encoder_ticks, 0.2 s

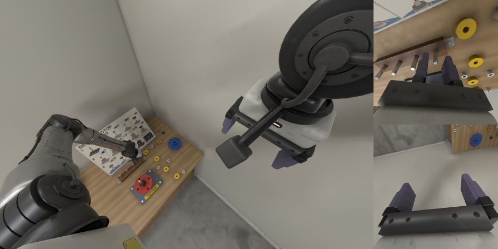R joints 133 14 -100 103 -49 83 -97, 379 27 742, 0 0 -100, 0 100 0, 94. L joints 12 71 -78 90 51 -30 -81, 206 506 70, 0 0 -100, 87 -50 0, 29. Torso joints 703. Base. Camera 213 47 960, 41 37 -83, 67 -74 0
3565,2204,910,3216,1496,2997,940,94,2183,2856,1156,3068,2629,1712,1128,29,703,0,0,2048

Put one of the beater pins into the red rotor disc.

3565,2204,910,3216,1496,2997,940,94,2181,2840,1153,3043,2631,1720,1121,26,703,0,0,2048
